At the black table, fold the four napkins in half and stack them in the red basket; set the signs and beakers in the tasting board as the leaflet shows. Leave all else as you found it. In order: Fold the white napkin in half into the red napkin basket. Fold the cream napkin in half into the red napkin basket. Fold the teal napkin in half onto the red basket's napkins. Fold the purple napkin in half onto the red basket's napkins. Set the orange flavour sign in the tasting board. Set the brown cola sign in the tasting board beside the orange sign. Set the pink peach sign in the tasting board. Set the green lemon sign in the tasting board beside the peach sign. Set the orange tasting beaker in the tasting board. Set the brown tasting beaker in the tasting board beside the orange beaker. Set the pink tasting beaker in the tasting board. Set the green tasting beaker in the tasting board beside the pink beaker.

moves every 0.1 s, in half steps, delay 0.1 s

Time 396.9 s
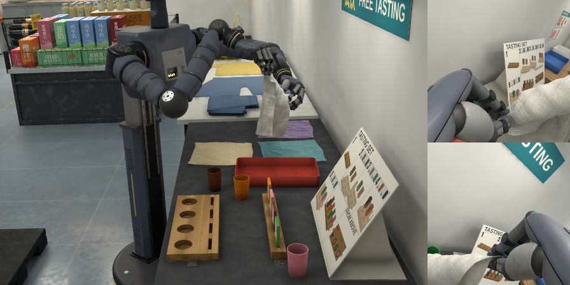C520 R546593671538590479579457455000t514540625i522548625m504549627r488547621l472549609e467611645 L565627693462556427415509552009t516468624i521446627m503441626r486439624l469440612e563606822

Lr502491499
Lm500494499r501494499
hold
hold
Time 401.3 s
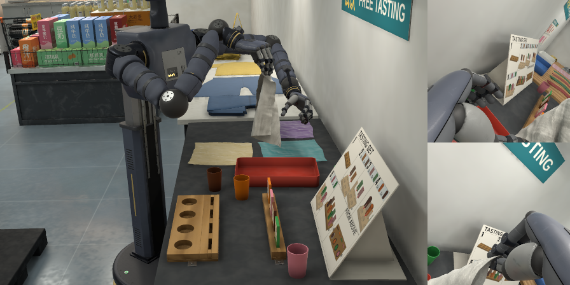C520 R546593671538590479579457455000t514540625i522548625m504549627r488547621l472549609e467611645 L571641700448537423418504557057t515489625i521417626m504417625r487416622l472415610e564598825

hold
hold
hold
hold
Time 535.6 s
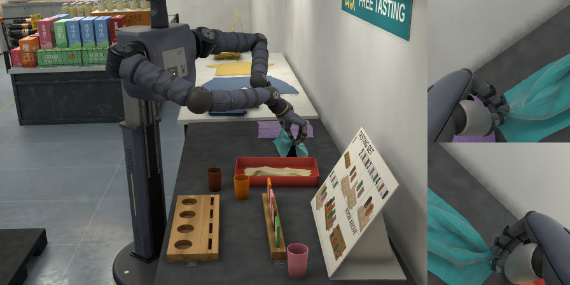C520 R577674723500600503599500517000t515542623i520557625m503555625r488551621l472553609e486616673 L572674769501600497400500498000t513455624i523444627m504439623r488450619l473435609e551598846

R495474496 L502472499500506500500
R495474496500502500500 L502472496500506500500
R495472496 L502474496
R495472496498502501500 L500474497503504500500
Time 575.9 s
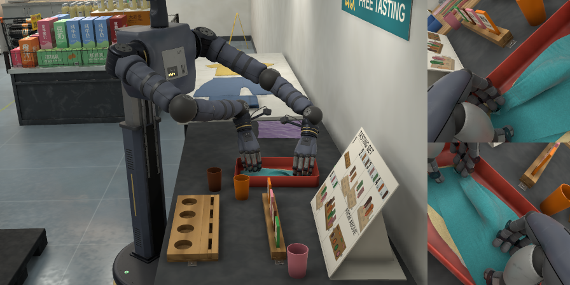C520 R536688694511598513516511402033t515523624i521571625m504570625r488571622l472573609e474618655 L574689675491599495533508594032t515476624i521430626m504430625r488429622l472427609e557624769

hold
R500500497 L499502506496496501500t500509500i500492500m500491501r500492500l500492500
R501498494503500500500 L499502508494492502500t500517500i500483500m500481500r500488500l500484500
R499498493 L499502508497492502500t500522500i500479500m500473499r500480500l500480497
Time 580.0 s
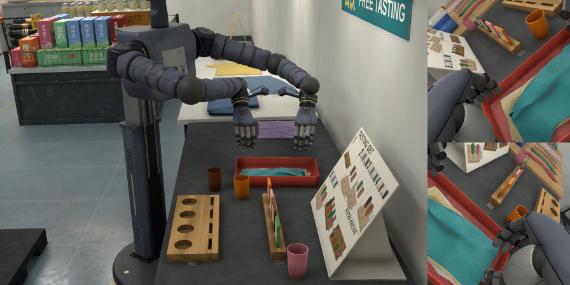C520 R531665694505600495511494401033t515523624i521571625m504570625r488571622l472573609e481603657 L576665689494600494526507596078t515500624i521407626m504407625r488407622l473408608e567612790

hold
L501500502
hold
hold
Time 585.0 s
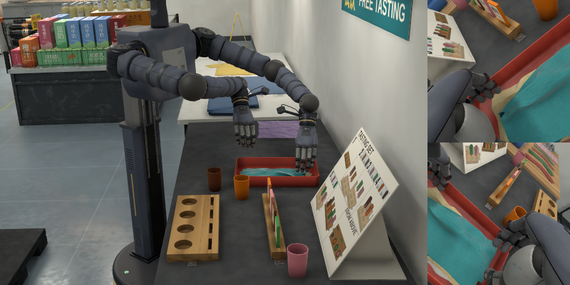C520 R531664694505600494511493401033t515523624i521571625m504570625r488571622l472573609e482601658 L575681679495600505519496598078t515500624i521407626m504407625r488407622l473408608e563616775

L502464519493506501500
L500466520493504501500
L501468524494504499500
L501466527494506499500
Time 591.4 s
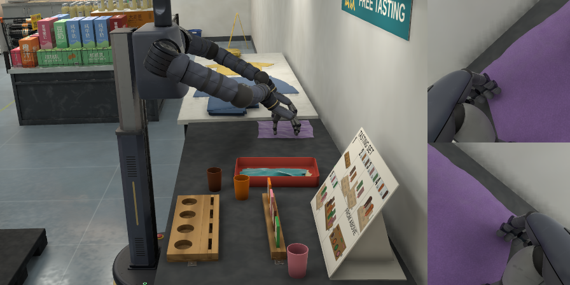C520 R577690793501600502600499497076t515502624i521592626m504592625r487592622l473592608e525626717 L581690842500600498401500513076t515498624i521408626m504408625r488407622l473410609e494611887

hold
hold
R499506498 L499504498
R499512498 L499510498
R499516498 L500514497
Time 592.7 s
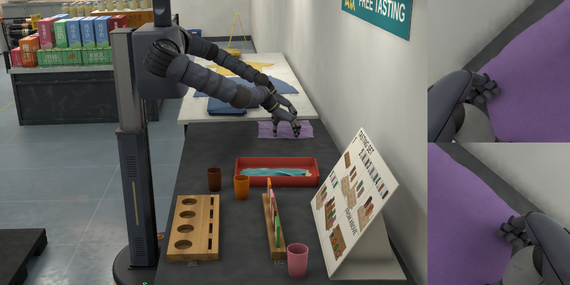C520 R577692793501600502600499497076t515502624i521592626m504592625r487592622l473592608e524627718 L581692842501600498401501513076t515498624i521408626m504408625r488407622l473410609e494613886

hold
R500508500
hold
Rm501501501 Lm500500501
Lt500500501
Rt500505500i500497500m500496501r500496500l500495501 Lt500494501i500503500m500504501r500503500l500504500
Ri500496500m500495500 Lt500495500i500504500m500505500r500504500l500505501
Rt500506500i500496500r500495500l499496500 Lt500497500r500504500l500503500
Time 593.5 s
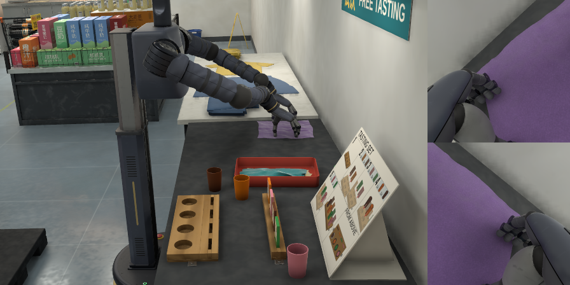C520 R577692793502600502600499497075t515502624i521591626m504591625r487591622l473590609e524627718 L581692841501600498401501513075t515498625i521409626m504408625r488408622l473411609e494613886

Rt500506500i500496500m500495500r500495500l499501499 Lt500497500i500504500r500504500l499499499
Ri500496500m500499500r500495500 L498508501t500496500i500504500m500505500r500504500l499497498
Rt500506500i500496500r500495500l499503498 Li500504500m500505500r500504500l499496498
Rt500506500i500496500r500495500l499503498 Li500504500r500505500l499492498
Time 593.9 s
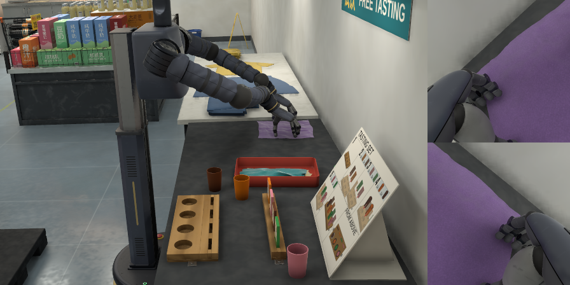C520 R577692793501600502600499497070t515504624i521586626m504591625r487585622l473583611e524627718 L581692841501600498401501513069t515496625i521414626m504410625r488414622l474418611e494613886

Rt500507500i500496500m500499500r500495500l499503498 Lt500495500i500504500m500505500r500505500
Ri500495500m500499500r500495500l499508498 L500506500i500504500r500505500
Ri500495500r500495500 Lt500495500i500505500m500505500r500505500
R502506499t500502501i500495500r500495500 Lt500495500i500505500m500505500r500505500
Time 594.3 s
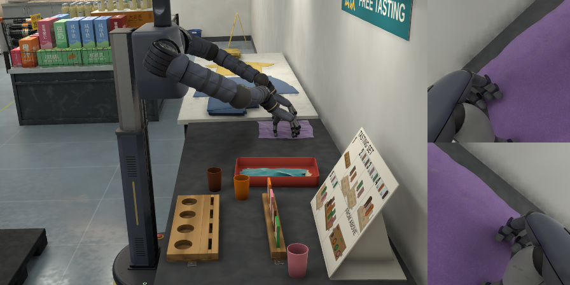C520 R577692793501600502600499497066t515506624i521581626m503592625r488578622l473584611e524627718 L581692841501600498401501513064t515493624i521419626m504411625r488420622l473410609e494613886

Ri500495500r500495500 L498508501t500495500i500505500r500505500
Ri500495499r500494500 Lt500495500i500506500m500505500r500506500
Rt501500500i500494500r500495500 L498506501i500506500m500501500r500506500
Rt500499500r500494500 Lt500495500i500506500r500506500
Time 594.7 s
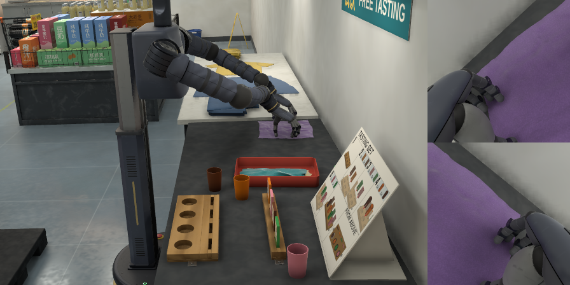C520 R577692793501600502600499497063t515506625i521576625m503591625r488572622l472590609e524627718 L581692841501600498401501513058t515492624i521425626m504412625r488426622l472410609e494613886

Ri500496500r500494500 Lt500495500i500507500r500506500
R499508498i500494500r500494500 Lt500495500r500506500
Rr500494500 L498508501t500495500i500503499m500499500r500506500
Ri500494500r500494500 Lt500495500r500506500
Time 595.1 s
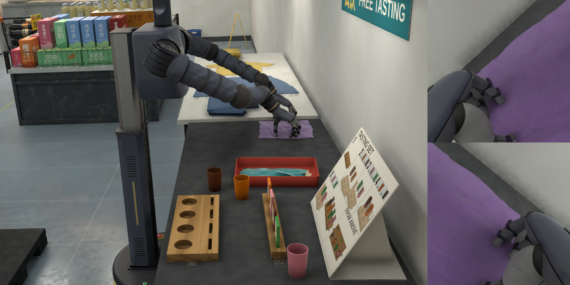C520 R577692793501600502600499497061t515505625i521572626m504591625r488564622l472590609e524627718 L581692841501600498401501513052t515487624i521428626m504413625r488434622l472410609e494613886

Rt500502500i500497499m500499500r500512500 Lt500495500r500506500
Rt500507500i500495498m500497500 Lt500495500r500506500
Rt501512500i500492498m500496500 Lt500495500r500506499
Rt501512500i500494499r500503499 L501506502r500506499
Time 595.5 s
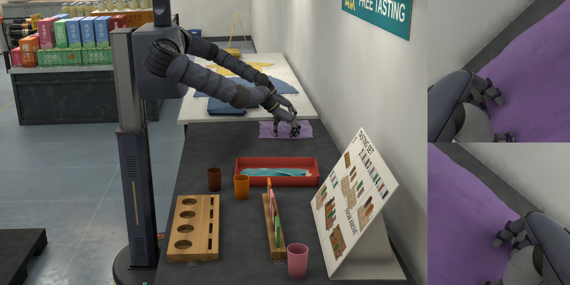C520 R577692793501600502600499497058t515506625i521568625m504590625r488571622l472590609e524627718 L581692841500600498401501513049t515484624i521431625m504411625r488441622l472410609e495613886

R502506499m501495500r500499500 Lt500495500r500505500
Rt501511499i500497500r500498500 Lt500494500r500504500
Rt501511499i500497500m500495500r500497500 L501508502r500505500
Rt501511499i500496500m500495500r500496500 Lt501496499i500501500r499489501
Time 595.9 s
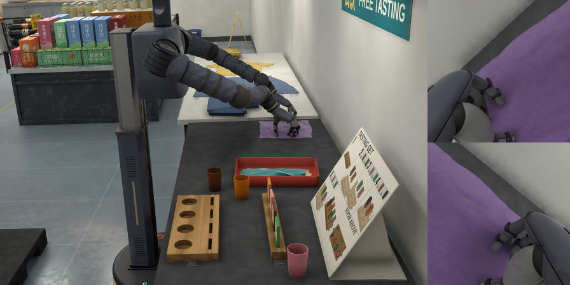C520 R576692793500600502600500497048t515512625i521562624m504587625r488573622l472590609e524627718 L581692841500600498401501513048t515484625i521431625m504411625r488448622l472410609e495613886

Rt500510499i500496500m500494500r500495500 Lt501491498i500503499m500502500r500477500
R502508499t500509499i500496500m500493500r500496500 Lt501487498i500505499m500504500
Rt500508499i500496499m500493500r500496500 L501506502t501488498i500505499
Rt500508499i500496499m500493500r500497500 Li500504500m500504500r500497500
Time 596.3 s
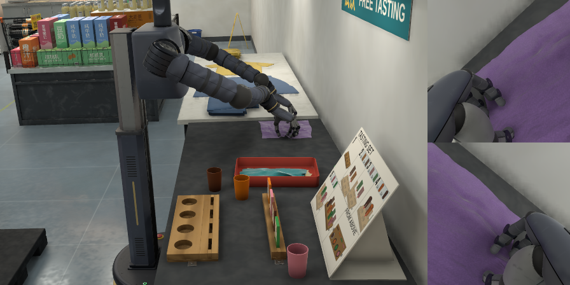C520 R577692793501600502600499497037t515520624i521558624m504584625r488568622l472590609e524627718 L581692841501600498401501513039t515476623i521433624m504412625r488430622l472410609e495613886

Ri500496499m500493499r500497500 L498506501t500495499i500503500m500505500r500501500
Rt500506499m500493500r500497500 Li500503500r500502500
R500500500500500500500i500497500m500493500r500497500 L500500500500500500500t499503502i500502501m500505501r500505500l500504500
Rt500505499i500497500m500495500r500497500 Lr500505500
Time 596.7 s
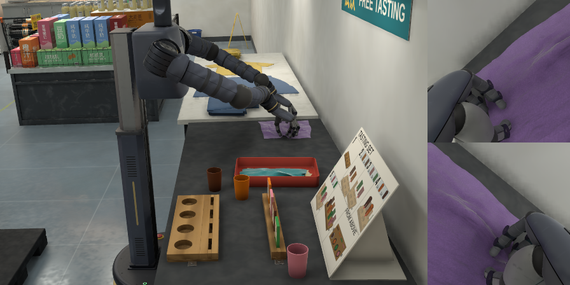C520 R577692793501600502600499497027t515525623i521553623m504579625r488564622l472590609e524627718 L581692841501600498401501513028t516468622i521438624m504413625r488428622l472410609e494613886

Rt500505500i500497500m500495500 Lt499503502i500502501m500505500r500505500l500504500
Rt500504500i500497500m500496500r500497500 Lt500499501i500504500m500505500r500505500l500505500
Rt500504500i500497500m500496500r500497500 Lt500498500i500505500m500505500r500505500l500505500
Rt500504499i499496499m500496499r500496500 Lt500497500i500505500m500505500r500505500l500505500
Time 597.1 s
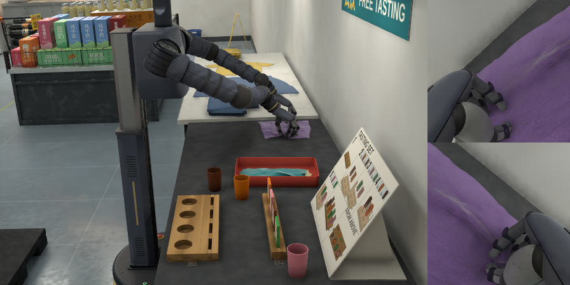C520 R577692793501600502600499497017t516530623i521550624m504573625r488561622l472590609e524627718 L581692841501600498401502513026t515471624i521441626m504419625r488434622l472416609e494613886

Rt500504499i499496499m500496499r500496500 Lt500497500i500505500m500505500r500505500l500505500
Ri500496500m500497500 Li500506500m500505500r500505500l500505500
Ri500497500 Lt500496500i500506500m500505500r500505500l500505500
Rt500503500i500497499m500498500r500498500 Lt500495500i500506499m500505500r500505500l500505500
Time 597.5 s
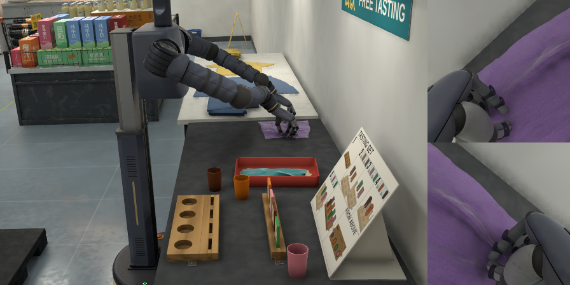C520 R577692793501600502600499497010t516534622i520547623m504569624r488556622l472590609e524627718 L581692841501600498401501513019t515469625i521446626m504424625r488440622l472422609e494613886

Ri500497499m500497500r500498500 Lt500495500m500505500r500505500l500505500
Rt500504499i500497499r500498500 Lt500493499i500502499m500505500r500506500l500505500
Rm500498500r500498500 Lt500492499m500505500r500506500l500505500
Rt500505499i499495498m500497500r500497500 Lt500497499m500505500r500506500l500505500
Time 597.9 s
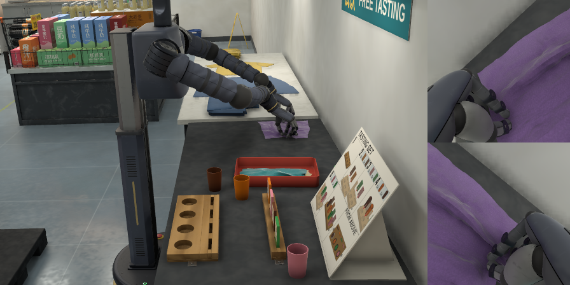C520 R577692793501600502600499497007t516534623i521546624m504567625r488554622l472590609e524627718 L581692841501600498401501513012t515468625i521453625m504430625r488446622l472429609e494613886

Lm500505500l500505500
Rt500505499 Lm500505500l500505500
Rr500499500 Lm500505500l500505500
Rm500499500r500499500 Li500497501m500506500l500505500
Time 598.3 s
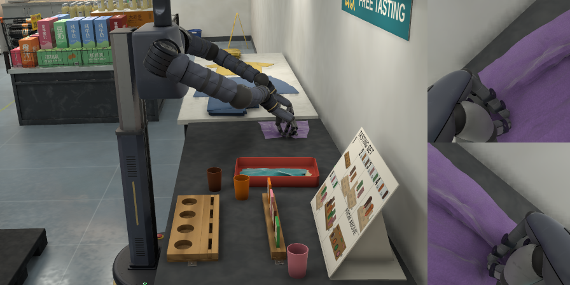C520 R577692793501600502600499497004t515535623i520544623m504564625r488551622l472590609e524627718 L581692841501600498401501513007t515466625i521453624m504437626r488453622l472436609e494613886

Rt501506499 Lm500506500l501505500
Rm500499500 Lm500506500l501506500
Rr500499500 Lm500507499l500505500
Rt501507498m500498499 Lm500507499l500505500
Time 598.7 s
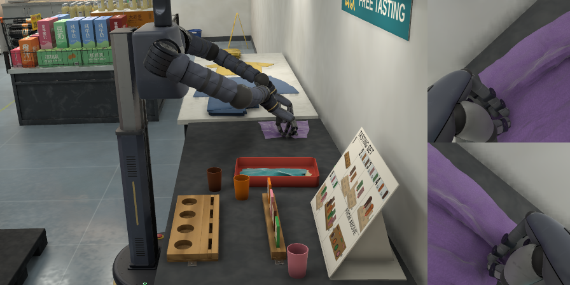C520 R577692793501600502600499497004t515535623i520545624m504563625r488550622l472590609e524627718 L581692841501600498401502513003t515464624i521450625m504442626r488453622l472442609e494613886

Lm500507499l500505500
Lm500506500l500506500
Rm500499500 Lm500506500
Lt500496499i500502499m500501499
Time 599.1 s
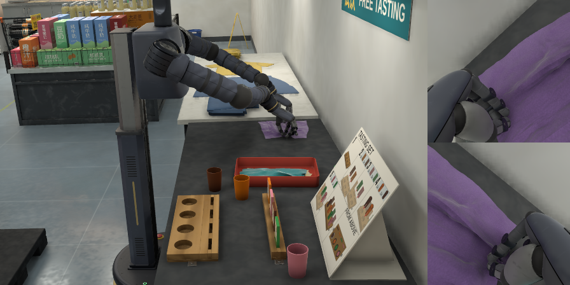C520 R577692793501600502600499497004t515535623i520545624m504562624r488549622l472590609e524627718 L581692841501600498401502513000t515464624i521450625m504449626r488453622l472449610e494613886

Lt500491498i500504499m501502498
Lt501488496i499506498m501502498
hold
Lt501491497
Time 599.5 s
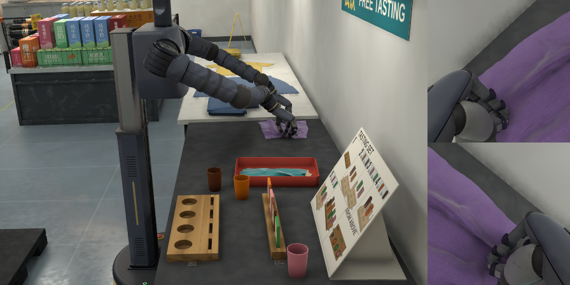C520 R577692793501600502600499497003t515536623i520545624m504562624r488549622l472590609e524627718 L581692841501600498401501513000t515460624i521450625m504451625r488453622l472451609e494613886

hold
hold
R500500500t501505499i500498499m500501500r499501500 L500498500t501493498i500505498m499500500r499498500l500498500
R500496500500502500500t500492502i501514504m500511502r499510502l500502499 L501496502501502502500t501508502i501490502m499486503r498488502l496487503
R500494500t500473503i503539505m500519503r498534503l501504499 Lt500530502i501470503m499466503r497463502l497466502
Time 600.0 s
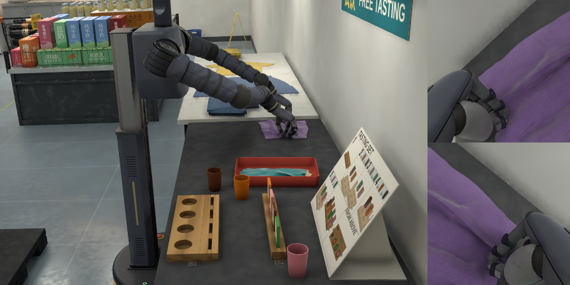C520 R577692793501600502600499497004t515535623i521545624m504563624r487550622l472590609e524627718 L581692842501600498401501514000t515459623i521450625m504450625r487452622l472450610e494613886

R500494500t500467501i501544502m500530500r499543500 L500494500t501539501i501457500m500458500r499458500l500461498
R500496500t500471499i499536498m500523499r500528499 L500494500t500534499i499467498m501465498r502467498
R500494500i498519496l500503499 L502494499i499479496m501480497l504484495
R498494501r501507498l500503499 L500494500i500493498m500493499r502493498l502490496
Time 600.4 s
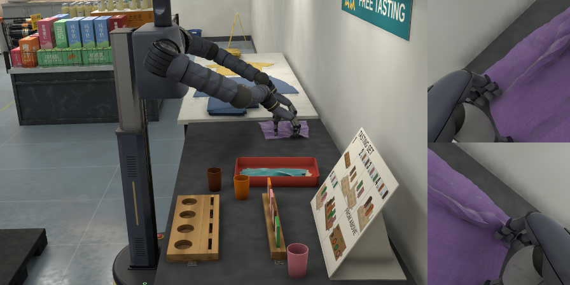C520 R577691793501600502600499497075t515502625i521590627m504593626r486590623l473594607e524627718 L581691842500600499401500514076t515498625i521409626m504406626r486408623l471411610e494612886

R497494500i500504499 L497494500i500497500m500499500
R497494500 L497494500500498500500
L497494500m500501500
R500496500500498503500i500502500 L496496501500498500500i500501500m500501500
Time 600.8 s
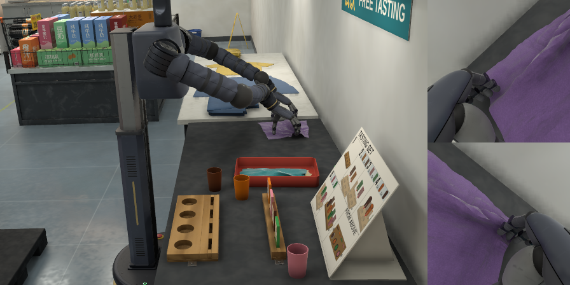C520 R577690793501600502600499497083t515497624i521595625m504596625r487596622l472597606e524626717 L581690842500600498401501514085t515503624i521403625m504403625r488404621l473405607e494611887

L494498499500498500500
R500498500500496500500i500501500 L494498499498496501500
R499498498 L494498499
R499498498500496500500i500499500 L494498499500496500500
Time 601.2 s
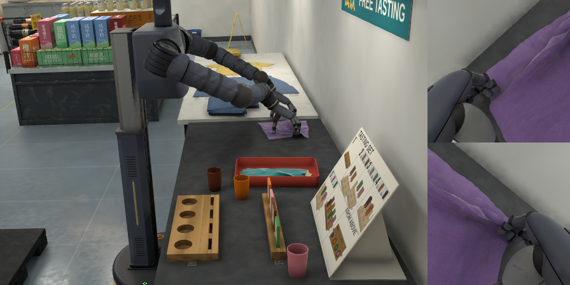C520 R577689793500600502600500499084t515497624i521597625m504596625r487596622l472597606e525626717 L580689842500600498401500511084t515503624i521404625m504404625r488404621l473405607e493611887

R500498500500496500500 L494500499
L496500501
hold
hold
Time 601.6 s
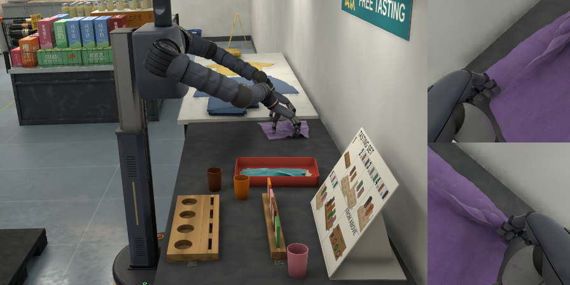C520 R577689793500600502600500501084t515497624i521596625m504596625r487596622l472597606e525626716 L579689842500600498401500510084t515503624i521404625m504404625r488404621l473405607e493611888

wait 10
R504500499t500509500i500492500m500492500r500492500l500493503 L500500497t500496500i500501500m500501500r500502500l499500500
R509500498500498500500t500513500i500488500m500488500r500488500l500489503 L502498496500498500500t500491501i500504500m500502500
R510498500t500505500i500499500m500498500r500494500l500493502 L502498496t500497500i500501500m500501500
R510498500502498499500t500506500i500498500m500499500r500495500l500496500 L502498496t500501500m500501500
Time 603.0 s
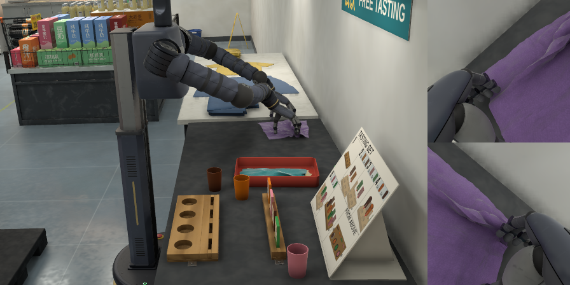C520 R578689793500600502600500501069t515505624i521588626m504589625r487589622l472590609e525626716 L579689841500600498400500509079t515499624i521406625m504405625r488405621l472406607e493611887

R511498501t500503500i500497500m500497500 L502498496i500499500m500501500l500498499
R512500499500498500500i500496500 L504498495t500502500
R510500500500496500500t499500500i500501500m499500500r500498500l500499500
R511498501t500507500i500497500m500499500r500496500l500497500 L502498496
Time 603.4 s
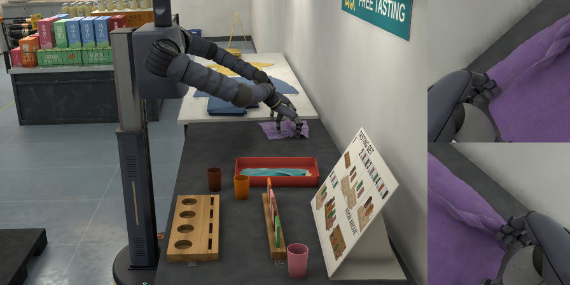C520 R580689793501600502600499502062t515510624i521586626m504586625r487585622l472586609e525625717 L579689841500600498400500509079t515499624i521406625m504406625r488405621l472407608e493612887

R511498501t500501500i500498500r501500500l500501500 L502498496
R508498501500498500500t501503500m500498500r500497500l500498500 L504498495
Rt500497500r500502500l500502500
R502500499
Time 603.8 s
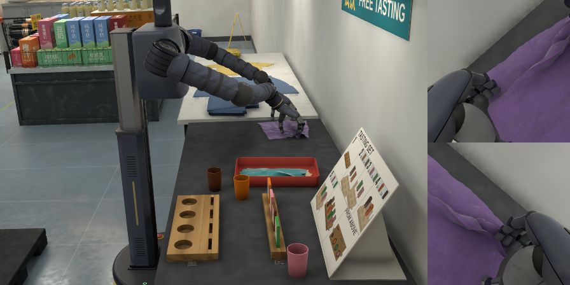C520 R582689793501600502600499504057t515513624i521584626m504585625r488583622l472585609e525625717 L580689840500600498400500509079t515500624i521406625m504406625r488405621l473407608e494612887

hold
R500500500
hold
hold
R500506500 L500508500
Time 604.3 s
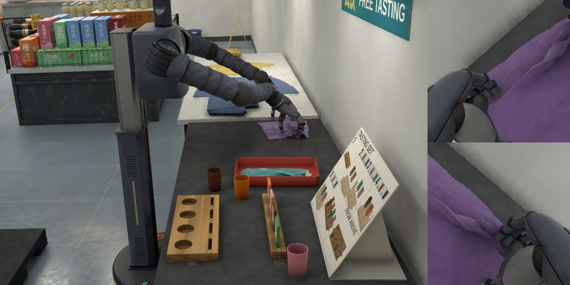C520 R582689793501600502600499505059t515511624i521584626m504584625r488584622l472586609e525624717 L580689840500600498400500509079t515500624i521406625m504406625r488405621l473407608e494612887

R500514500 L500514500500498497500
R500518500 L499516498
R498516501 L500516500
R498516501 L500512500
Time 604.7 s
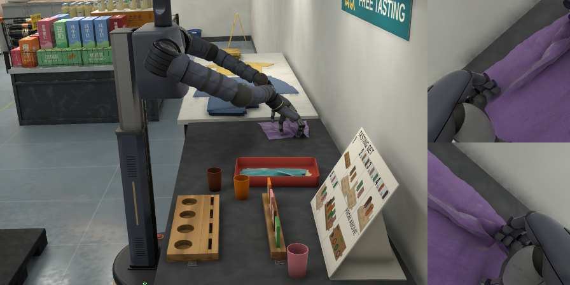C520 R582691793501600502600499505059t515511624i521584626m504584625r488584622l472586609e525625718 L580691840501600498400501508079t515500624i521406625m504406625r488405621l473407608e494613886

R500514500 L497508500
R499512498500500500500 L499508498
R499514498 L500512500t501501500
hold
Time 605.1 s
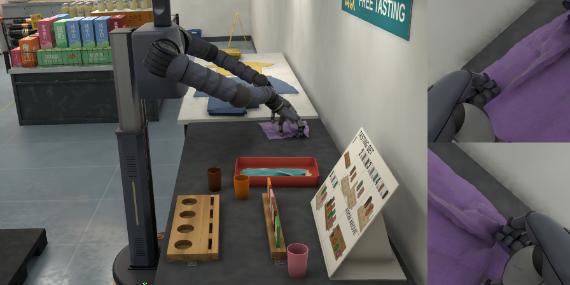C520 R582692793501600502600499505059t515510624i521584626m504584625r488584622l472586609e524626719 L580692840502600498400502508079t514499624i521406625m504406625r488405621l473407608e494614886

Ri501499499 Lt502501500
R500512500 L498510501
hold
Rt501500500m501499500 Lt502502500
R499512498
Ri500499501 Lt503502500m500500501
hold
Ri499499501m500500501
R500510500
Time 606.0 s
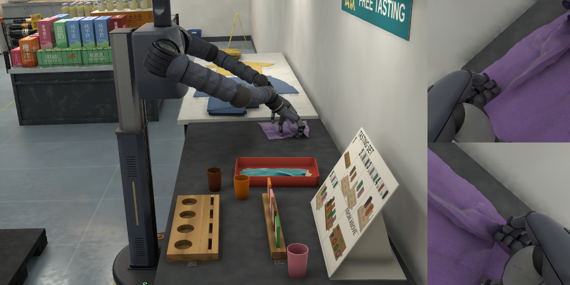C520 R582692793501600502600499505059t515510624i522583626m504584625r488584622l472586609e524626719 L580692840502600498400502509079t514500624i521406625m504406625r488405621l473407608e494614886

Rt501500501i499500500 Lt503502500
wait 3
Rt500504500i500495500m500495500r500495500l500494500 Lt501496500i500505500m500505500r500506500l500506501
Lt501495500
R498512501m500495500r500495500l500495500 Li500505500r500506500l500505501
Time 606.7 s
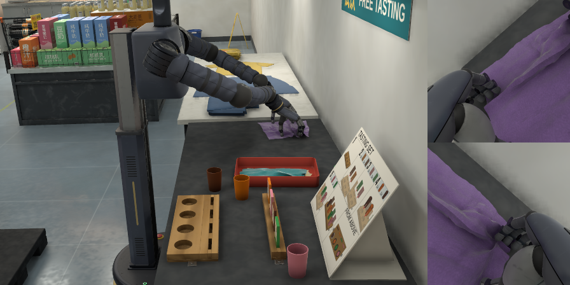C520 R583692793501600502600499505058t515510625i520582626m504583626r488583622l472584609e524626719 L580692840502600498400502509078t514500624i521407625m504407626r488407621l473409608e494614886

Ri501495500m500494500r500495500l500495500 L500510500t501494500i500505500m499500500r500506500l499500499
Ri501495500r500495500l500494500 Lt501493500i500505500r500505500l499498499
Rt501504500i500494500m500494500r500495500l500495500 L500510500i500505500r500505500l499497498
Ri500494500m500499500r500495500l500495500 Lt501496501i500505500r500505500l499497498
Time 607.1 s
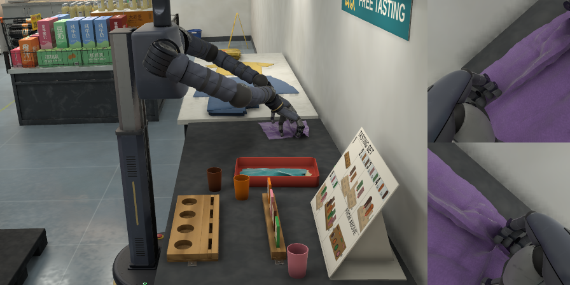C520 R582692794501600502600499505053t514511625i521576626m504581626r488576622l472576609e524626719 L580692840502600498400502508074t514499624i521414625m504406625r488415621l473417611e494614886

Rt501505500i500494500r500495500l500495500 Lt501498501i500505500r500505500l499497498
Ri500493500r500495500l500495500 Li500505500r500505500l499492498
Rt501506500i500493500r500495500l500495500 Lt501498500i501505500r500505500
Ri500493500r500495500l500495500 Lt501499500i501505500r500505500
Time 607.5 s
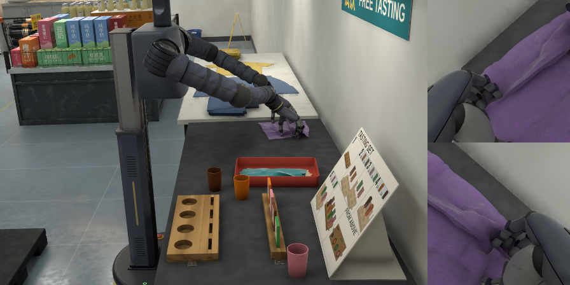C520 R582692794501600502600499505049t514511625i521569626m504581626r488570622l472570609e524626719 L580692839502600498400502508072t514499624i520418625m504407625r488421621l473416611e494614886

Rt501506500i500493500r500495500l501495500 Li500505500r500505500
Rt501507500i500492500r500495500l501495500 Li500505500r500505500
Rt501508500i500496499r500495500l500495500 Li500505500r500505500
Rt501508500r500495500l500495500 Li500505500m500499500r500504500
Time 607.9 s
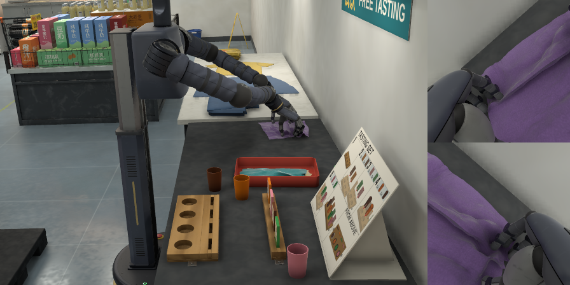C520 R583692794502600502600498505044t514514625i521564627m504580626r488563622l473564609e524626719 L580692839502600498400502508070t514499624i521421626m504407625r488427621l472410609e494614886

Rt500508500r500495500l500495500 Li500506500r500504500
Rt501508500r500495500l500495500 Lr500504500
Rt501506500r500495500l500495500 Li500506499r500504500
Rt501511498i499496499m500497499r500507500l500509500 Lt501494501i500504499m500501500r500489500
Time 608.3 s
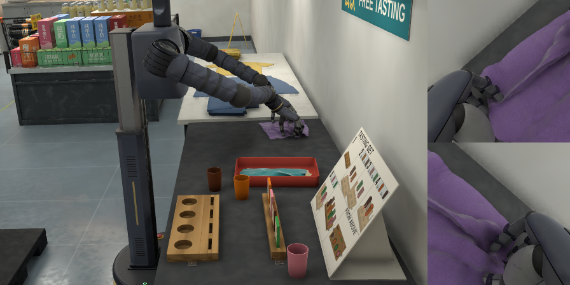C520 R582692794501600502600499505038t514518625i521561626m504581626r488557622l472557609e524626719 L580692839502600498400502508069t514499624i521423626m504407625r488432621l472410609e494614886

Rt502518497i499492498m500494499 Lt502487501i500506499m500503500
Rt502523495i499490497m500493499 Lt502480500i500508499m500505500
Ri500492498r500502500l500502500 Lt502480500m500505500
Rt502515496i500494499m500495500r500498500l500498500 Lt502480499i500507499m500505500r500501500
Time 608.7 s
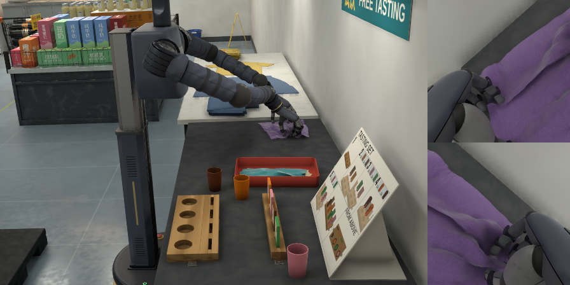C520 R581692794501600502600499505023t515528624i520554624m504577625r488563622l472566609e524626719 L579692840501600498400501508062t514496625i521428625m504410625r488422621l472410609e494614886

Rt501507498i500495499m500496500r500497500l500497500 Lt502480499i500507499m500505500r500503500
Rt501507498i500494498m500496500r500497500l500497500 Lt502481498i500506499m500505500r500505500
Rt501508498m500496500r500497500l500497500 Lt502481498i500506499m500506500r500505500
Ri499494498 Lt502482497i500505499m500507499r500506500
